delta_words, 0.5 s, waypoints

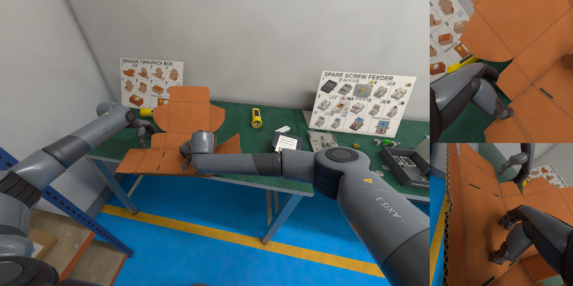R -100 534 469, 13 98 17, -71 -3 71, 70, tips 16 2 123, 27 88 124, 6 89 125, -16 90 121. L -317 514 574, 10 98 -15, -27 -11 -96, 65, tips 17 -6 124, 27 -87 125, 6 -88 125, -16 -88 121. Base. Head 9 43. Camera 1354, 0 68 73, 100 0 0

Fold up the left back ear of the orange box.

R right 2 down 14 near 1 tipnear 1 tipright 1 close 3t501504500i500500501m500501499r500500500 L right 7 up 20 near 51 tipaway 6 cw 4 tipleft 3 open 1t500500500i500500500r500501500 B500500500 E501500
